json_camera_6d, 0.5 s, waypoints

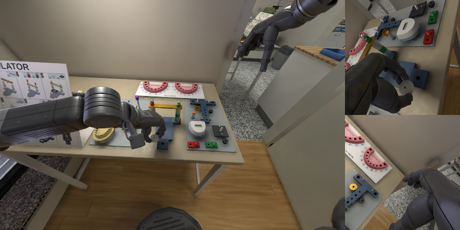R 260 -183 382, -4 69 72, -20 -71 67, 96, tips 15 -12 123, 21 106 124, 4 106 125, -13 107 122, -28 104 102. L -67 81 431, -4 69 72, -75 46 -48, 24, tips 15 -26 124, 24 -65 125, 6 -65 126, -10 -43 56, -22 -42 51. Base. Camera 1248, 4 -69 -72
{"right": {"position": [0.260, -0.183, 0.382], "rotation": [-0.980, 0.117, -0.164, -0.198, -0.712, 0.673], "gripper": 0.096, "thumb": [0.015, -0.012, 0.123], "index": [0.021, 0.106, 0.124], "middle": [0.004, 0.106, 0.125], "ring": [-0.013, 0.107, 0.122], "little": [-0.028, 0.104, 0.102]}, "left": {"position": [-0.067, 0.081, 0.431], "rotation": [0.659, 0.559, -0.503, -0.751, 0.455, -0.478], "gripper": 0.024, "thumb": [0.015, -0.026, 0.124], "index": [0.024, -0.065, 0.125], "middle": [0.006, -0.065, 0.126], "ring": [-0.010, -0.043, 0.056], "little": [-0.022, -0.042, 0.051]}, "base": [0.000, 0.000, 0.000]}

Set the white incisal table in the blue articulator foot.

{"right": {"position": [0.260, -0.183, 0.381], "rotation": [-0.980, 0.118, -0.163, -0.198, -0.714, 0.672], "gripper": 0.096, "thumb": [0.015, -0.012, 0.123], "index": [0.021, 0.106, 0.124], "middle": [0.004, 0.106, 0.125], "ring": [-0.013, 0.107, 0.122], "little": [-0.028, 0.104, 0.102]}, "left": {"position": [-0.036, 0.090, 0.432], "rotation": [0.659, 0.558, -0.504, -0.751, 0.458, -0.476], "gripper": 0.010, "thumb": [0.016, -0.044, 0.119], "index": [0.022, -0.057, 0.123], "middle": [0.006, -0.056, 0.122], "ring": [-0.010, -0.043, 0.056], "little": [-0.021, -0.042, 0.050]}, "base": [0.000, 0.000, 0.000]}
